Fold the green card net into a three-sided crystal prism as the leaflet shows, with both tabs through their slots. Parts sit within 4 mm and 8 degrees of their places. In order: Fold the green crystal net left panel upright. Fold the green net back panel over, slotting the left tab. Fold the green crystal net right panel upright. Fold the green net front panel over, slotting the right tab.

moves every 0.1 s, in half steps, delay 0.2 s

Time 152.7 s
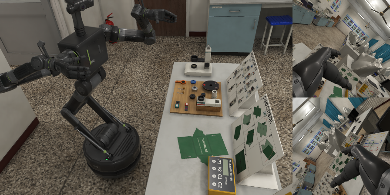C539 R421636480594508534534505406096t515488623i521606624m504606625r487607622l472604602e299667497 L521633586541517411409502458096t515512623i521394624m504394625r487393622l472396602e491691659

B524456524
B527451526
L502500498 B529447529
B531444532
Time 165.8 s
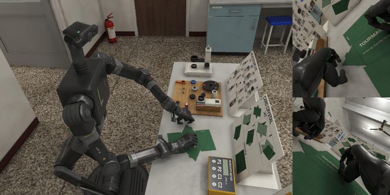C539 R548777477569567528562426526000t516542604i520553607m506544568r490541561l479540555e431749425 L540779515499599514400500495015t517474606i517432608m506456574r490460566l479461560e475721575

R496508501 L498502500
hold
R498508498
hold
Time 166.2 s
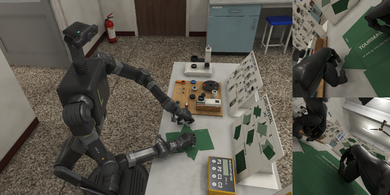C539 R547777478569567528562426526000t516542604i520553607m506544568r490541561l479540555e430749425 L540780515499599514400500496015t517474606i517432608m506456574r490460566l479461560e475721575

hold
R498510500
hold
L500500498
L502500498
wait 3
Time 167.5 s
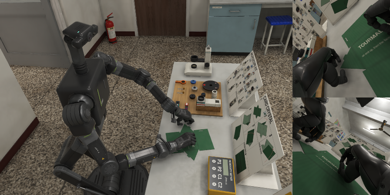C539 R547777477569567528562426526000t517542604i520553607m506544568r490541561l479540555e430749425 L540782515499599514400500495015t517474606i517432608m506456574r490460566l479461560e475722574

Ri500498499
hold
Lt500497500i500502501
Lt500495500i500504501
hold
Li500505500
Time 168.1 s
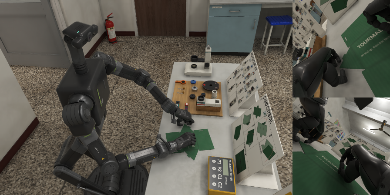C539 R547777477569567528562426526000t517542604i520553607m506544568r490541561l479540555e431749425 L540782515500599514400500495013t517473606i517433607m506456574r490460566l479461560e475722574

Lt500498500i500505500
Lt500503500
Li500504501
Lt501500499i500501500r500500499
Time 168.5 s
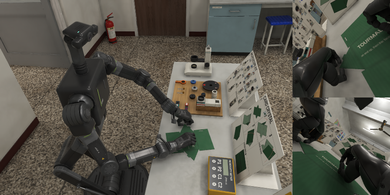C539 R547777477569567528562426526000t517542604i520553607m506544568r490541561l479540555e431749425 L540782515500599513400500495006t517469607i518439607m506456574r490460566l479461560e475722574

Lt501495499i501503499m500500497r500500497l500500498
Ll501500497
Lm500500497r500500497
Li500504499m500500497r500500497l501500497
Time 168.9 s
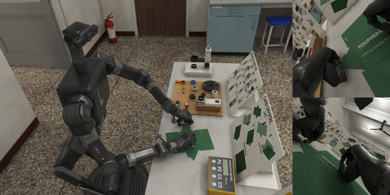C539 R547777477569567528562426526000t517542604i520553607m506544568r490541561l479540555e431749425 L540782515499599514400500494007t517470606i518440608m506456572r490460564l479461558e475722574

Lm500500497r500500497
Lt501497498m500500497r500500497l500500498
hold
Lm500500497r500499498l500499498
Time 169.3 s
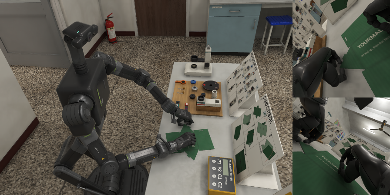C539 R547777477569567528562426526000t517542604i520553607m506544568r490541561l479540555e431749425 L540782515499599513400500495006t517469607i518439608m506456569r490460561l479461555e475722574

hold
hold
L498484498m500499499r499499499l500499499
L499466494
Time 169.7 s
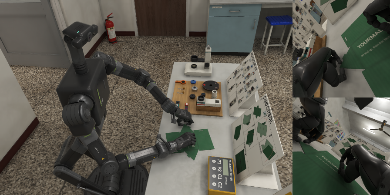C539 R547777477569567528562426526000t517542604i520553607m506544568r490541561l479540555e431749425 L540782515500599513400500495006t517469607i518439608m506456565r490459559l479460553e475722574

L501452484t501497498i501505498
L501452474e518484489
L503454464e522484480
L502460458
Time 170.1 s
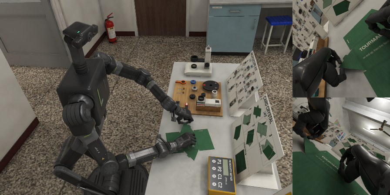C539 R547777477569567528562426526000t517542604i520553607m506544568r490541561l479540555e431749425 L540775513499599514400500494005t517468606i518440608m506455565r490458558l478459552e476720574

L503470454
L503480456
L502490470
L501498486
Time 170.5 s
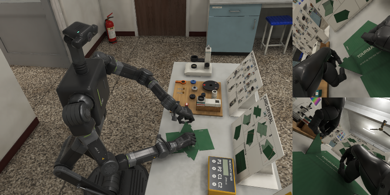C539 R547777477569567528562426526000t517542604i520553607m506544568r490541561l479540555e431749425 L541769506499599514400500495004t518467606i518441607m506455565r490458558l478459552e480718569

hold
hold
hold
L500496500t499499500i500501500
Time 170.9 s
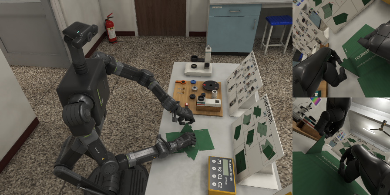C539 R547777477569567528562426526000t517542604i520553607m506544568r490541561l479540555e431749425 L541768504499599514400500495004t519467605i518442607m506455565r490458558l478459552e481718567

L500492498t499500500i500500501
L502488498t500501500i500499500
R496506499 L500488498t501503500i500498499
R497492495500498502500t500491504i499505501m500500501r500500501l500500501 L498490498497506495500t501503500i500497499
R500474490497492506500t498482504i498517502m500499503r500500502l500500502 L497494495494512489500t500506502i499493500m500501503r500500502l500500502
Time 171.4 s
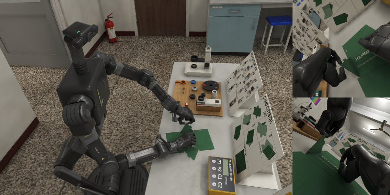C539 R547777477569567528562426526000t517542604i520553607m506544568r490541561l479540555e430749425 L541767504499599514400500495004t518467605i518441608m506455565r490458558l478459552e481718567

R504460470493482515500t498476502i497520501m500499504r500499505 L492498490490522480500t499506501i499492500m500501505l501502503
R511456455487472526500t498481501i497520500m500500505l500500502e568444371 L487500483487532473500t499497501i500503501m500501509r500501508l501502507
R524468452483474535500t501489500i499511499l500500502e588426383 L483502474484538468500i500504501
R540482463480480541500t501497499e600424424 L480504468482540466500
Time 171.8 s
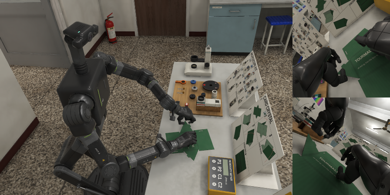C539 R548772474562572531564431533020t515521607i517571609m506543572r490540564l478540557e436745412 L541766502509599509401509505014t518474607i518434607m506457569r490459560l479460555e478719573

R560494477477494544500i500501499l501499502e605436484 L480504466480540466500t500497499i501505500l500500501
R576502488475504546500i500499500 L481506470482540466500i501505500
R584506500472510548500 L485504471481540464500t500498500i501505500
R580514507473512546500 L489508473481536464500t500498500i501505500
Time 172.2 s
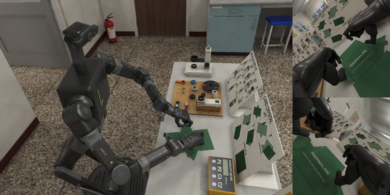C539 R556771467536590525576456548030t516516607i516578608m506543574r490540566l479539559e457732406 L538767495532595492410533528004t518467606i518441608m506457574r490459566l479461560e471722581

R561516512475512542500t500501500 L499516475479524463500t500497500i500505500
R540520516479512537500 L509526473479512463500t500497500i500505500
R523524519482512531500 L515532474479502463500t500497500
R510528520485514526500 L516534479484498468500t500497500i500502499
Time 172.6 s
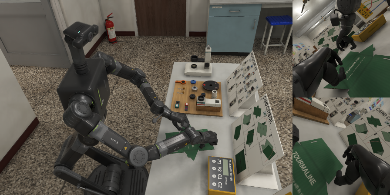C539 R569775468508599507588489547028t516517607i516577608m506543574r490540566l479539560e475719423 L538768489550582473428557539000t518464606i519447608m506457574r490459566l479461560e461730581

R503528517488512518500 L513532484487498475500t500496500e450550441
R500518510492508511500 L508520489t500496500e477524463
R500504502497504504500 Lt500495500
Lt500498498i501503498m500500499r500500499l500500499
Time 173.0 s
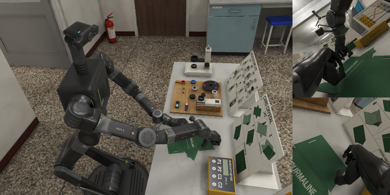C539 R571780471492600497592508539028t516517607i516577608m506543574r490540566l479539560e482710438 L542775485564568465440573533000t518461607i519448608m506457574r490459566l479461560e451741571

L500496498500500498500m500500497r500500497l500500498
R498498500 Ll501500497
Lm500500497r500500497
Lm500500497r500500497l500499498
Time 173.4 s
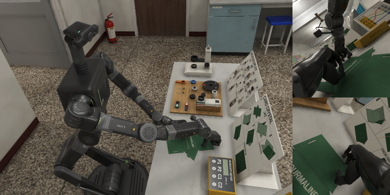C539 R571780471491600497592509538028t516517607i516577608m506543574r490540566l479539560e482709438 L542775485565567464441574532000t517460606i520449608m506457572r490459564l479461558e451741570

R496500499 L496500499r500499498
R492502498500498498500 L494504499l500499499
R490506498e496508481 L494510499m500500499
R488504498e498506479 L496516499500502500500r500500499
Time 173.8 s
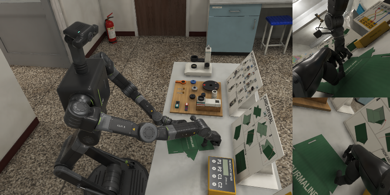C539 R571781472492600497592509538028t516517607i516577608m506543574r490540566l479539560e482710438 L542775484565567464442574532000t517460606i520449607m507457569r490459561l478460556e450741570

R488502498e498506481 L498514498l500500499
R486500499e493510482 Li500502499
R490498500500500500500e495510483
R492496498i500497499
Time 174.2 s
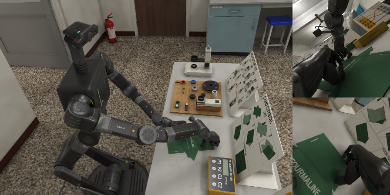C539 R569781471493600497592508539029t516517607i516579608m506543574r490540566l479539560e481712434 L542777484565567464442574533000t517459605i520448608m507457568r490459561l478460555e450741570

R496490499500500498500 Lt501501500
R496484499501500496500i501494499
R494476501503500494500i501494499 Li501502499
R488468500503498493500i501493499
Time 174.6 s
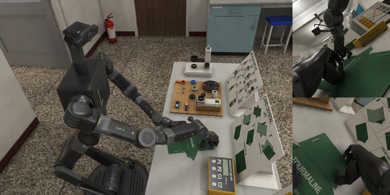C539 R568780471494600497592507539029t516517607i515580608m506543574r490540566l479539560e480713430 L542777484564567464441574533000t517458605i519448608m507457568r490459560l478460555e450741570

R482462499504498489500i501493498 L498508500
R476458499504498489500 Li500502499
R469458500507500487500i501492498 Lt500502500
R462460499507500487500i501492498
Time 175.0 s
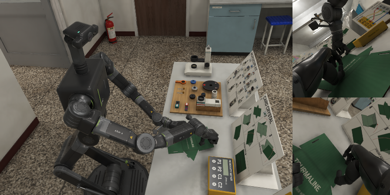C539 R567774471500600499592500539029t516517607i516580608m506543574r490540566l479539560e477716421 L542777484564567464441574533000t517458605i520448608m507457568r490459560l478460555e450741570

R474468499503500494500i501492498
R498480500499498506500 Li500501499
R528506503495500517500
R546532505492504521500i500497500
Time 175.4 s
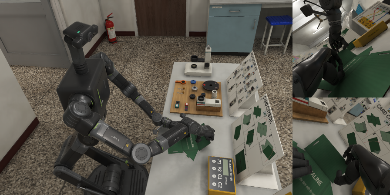C539 R562766471507600502592493538027t516517607i516575606m506543574r490540566l479539560e474718415 L542777484564567464441574533000t517458604i520448607m507457568r490459560l478460555e450742570

R544552506492508521500i499503502
R528560503492510519500i499505502
R514550503493510513500i499505501
hold
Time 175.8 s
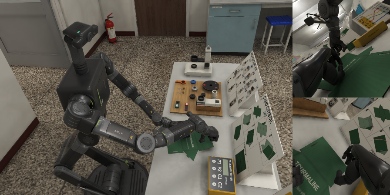C539 R569774472493600498593508536026t516517607i517573607m506543574r490540566l479539560e482710431 L542777484564567464441574533000t517458604i520447607m507457568r490459560l478460555e450742570

R502506498 Lt500503501
R500498498500500498500
hold
hold
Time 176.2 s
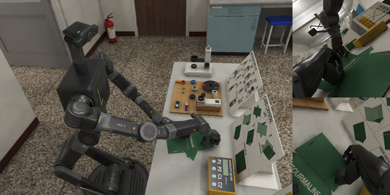C539 R570778472488599496594512532028t516517607i516577608m506543574r490540566l479539560e483708437 L542777484564567464441574533000t517458604i520447607m507457568r490459560l478460555e450742570

R487502495500504500500e495508475
R475502493500508500500t500502499i500497500e487520453
R469488494500510500500t500503499m500500499l500500499
R472466499502512500500i500498500m500501500
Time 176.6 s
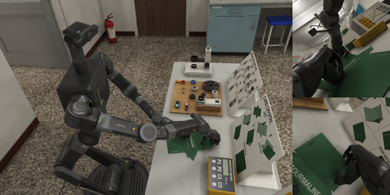C539 R569778472489599496594512531027t516517607i516577608m506543574r490540566l479539560e482710432 L542777484564567463441574533000t517458604i520447607m507457568r490459560l478460555e450741569

R477454502500514500500t500501500i500499500
R477456504500516500500t501503500i501496499m500500499r500501499l500500499
R475460503501516496500t500506499i501492497m500500497r500500497l500500497
R473464505503516494500t500505499m500500497
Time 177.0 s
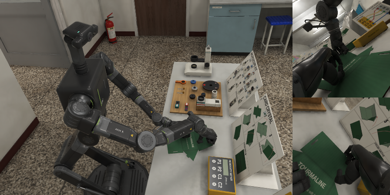C539 R564773471489599497597511523024t516520606i516575608m506544574r490540566l479539559e480713424 L542777484564567464441574533000t517458604i520447607m507457568r490459560l478460555e450741569

R469470502502514490500t500505499i501494498m500500497r500500497l501500497
R469476502502514488500t500501500i500497499m500500497r500500497l501501498
R469482502501512486500t500502500i500498500m500500497r500500497l501501498
R469486502501512484500t500499500i500500499m500500497r499500497l500500498
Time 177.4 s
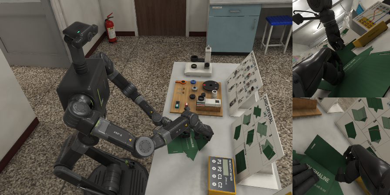C539 R558766472494600499599506512014t516526605i517568606m506544570r491540562l479539556e476716417 L542777484564567464441574533000t517458604i520447607m507457568r490459560l478460555e450741569

R471490501501510482500t500501499i500499499m500500497r499500497l500500498
R475494501501510482500t500499500i500501500m500500497l500500498
R480498500500508482500t500501500i500499500m500500497r500501498l500501498
R484500501500508482500t501499500i500500501m500500497r500501498
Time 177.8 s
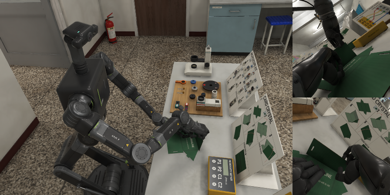C539 R553764472506600501600494504014t516527605i517568605m506544566r490540559l479540553e471720412 L542777484565567464441574533000t517458604i520447607m507457568r490459560l478460555e450741569

R488500500499506484500t500501500i500498500m500501498l500501499
R492498500500504488500t500501500i500498499r500501499l500501499
R494498499500502492500t501506499i501492498r500502499
R496500499499502494500t501508498i501492498
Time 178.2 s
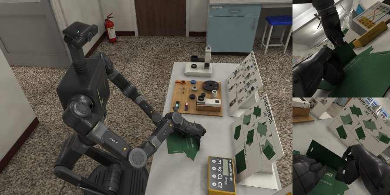C539 R550764473517598500598483500014t517527605i517567606m506544563r490541557l478541551e468724411 L542777484565567464441574533000t517458604i520447607m507457568r490459560l478460555e450741569

R498502500i501493499
Rt501506499i501495499r500501500
R500504500t501504500i501496500
R500506500t501504500i501496500
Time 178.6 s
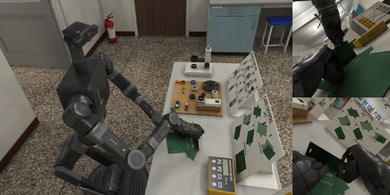C539 R550764472521598499598479498002t518535603i519559604m506545562r490542556l478542551e467725411 L542777484565567464441574533000t517458604i520447607m507457568r490459560l478460555e450741569

R500506500t500504499i500496499
Rt500504499i500495499e503496496
Rt500504499i500495499
Rt500504499
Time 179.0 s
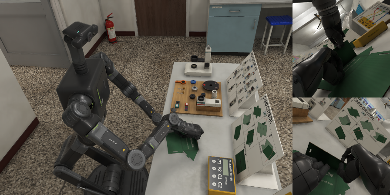C539 R550765473521598499598479498000t518540603i519555604m506545562r490543556l478542551e467725411 L542777484565567464441574533000t517458604i520447607m507457568r490459560l478460555e450741569

Rt500505499i501495499
R500502498t501506498i501494498 L498502500t500506503i500498502r500500501l501500501
R500506498 L498492500t499516509i498487507m500500503r500500502l501500502
R500508498t501506497i501493497 L493480503t496529512i497474509m500500505r500501505l501502503
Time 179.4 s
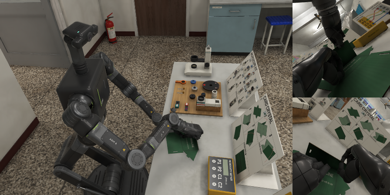C539 R550764473521598500598479499000t518541604i519554606m506545562r490543556l478542551e467724410 L542777484565567464441574533000t517459604i520447608m507457568r490459561l478460555e450741569

L484474507t497530510i496469508m500500505r500501505l500502503
L475476513500498500500t498528505i497479504r500501503l500501502
L470480519t499522501i499491501r500500501
L467482522t499516500l500499501
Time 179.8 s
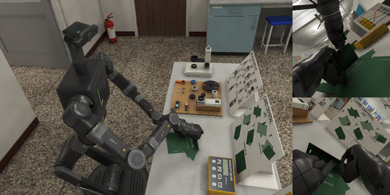C539 R550764473521598500598479499000t518541604i519554606m506545562r490543556l478542551e467725410 L539772485565567464441574533035t514486616i516415618m507457574r490460566l479462558e449741573

L465482524i500501500
L470486527498500498500t501497500
L479494533t502492501
L490500539
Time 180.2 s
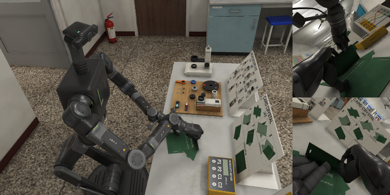C539 R550764473521598500598479499000t518541604i519554606m506545562r490543556l478542551e467725410 L533769490565567464441574532050t514500616i515414618m507457574r490460566l478461559e444740579

L498502540t501495500i500501500
L504502542500500498500e492488529
L506502542e495486527
L508504542e495486526
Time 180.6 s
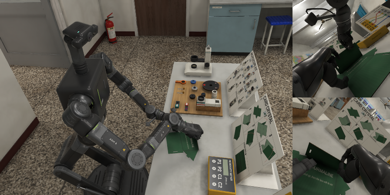C539 R550764473521598500598479499000t518541604i519554606m506545562r490543556l478542551e467725410 L532770498566566464442575532041t515492617i515415618m507457574r490460566l478461559e441738585

L510502543498500500500e494488521
L517502538e499488518
L524500531e508490512
L535498521
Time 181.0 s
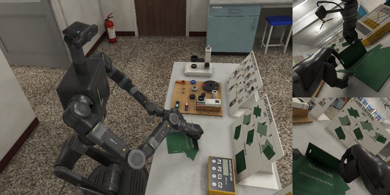C539 R550764473521598500598479499000t518541604i519554606m506545562r490543556l478542551e467724410 L534770506566565463443576531041t515491617i515415618m507457574r490460566l478461559e440736589

L541496510
L542488496
L538480485500502500500
L527470477500504498500
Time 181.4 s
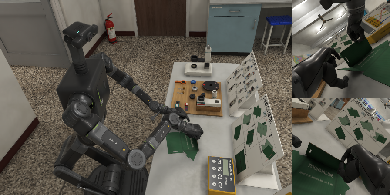C539 R550764473521598500598479499000t518541604i519554606m506545562r490543556l478542551e467725410 L541770508566565463443576531041t515491617i515415618m507457574r490460566l478461559e444735588

L514460470500506498500
L505458466500506500500
L501466465500508500500
L500478467500508500500
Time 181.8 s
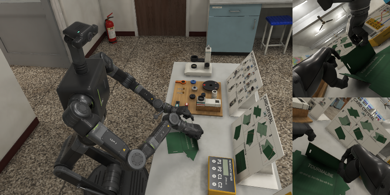C539 R550764473521598500598479499000t518541604i519554606m506545562r490543556l478542551e467725410 L545763503565565461444576533041t515491617i515415618m507457574r490460566l478461559e449734587

L499486465500508500500
L499490471
hold
hold
